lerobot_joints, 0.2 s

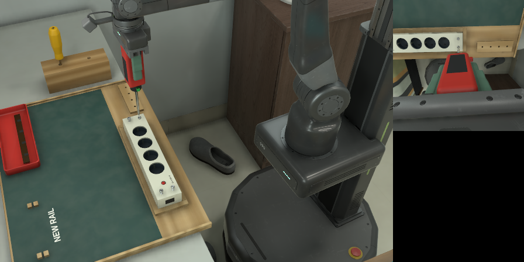R joints 13 23 70 0 86 -12, 517 -170 217, 0 0 -100, -1 -100 0, 42. Torso joints 301. Camera 789 701 910, -32 -63 -71, -89 45 0
{"j1.pos": 12.8, "j2.pos": 23.4, "j3.pos": 70.5, "j4.pos": 0.2, "j5.pos": 85.9, "j6.pos": -12.1, "grip.pos": 38, "t1.pos": 301.1}

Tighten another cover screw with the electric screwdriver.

{"j1.pos": 12.7, "j2.pos": 23.8, "j3.pos": 66.9, "j4.pos": 0.2, "j5.pos": 89.2, "j6.pos": -11.5, "grip.pos": 29, "t1.pos": 301.5}
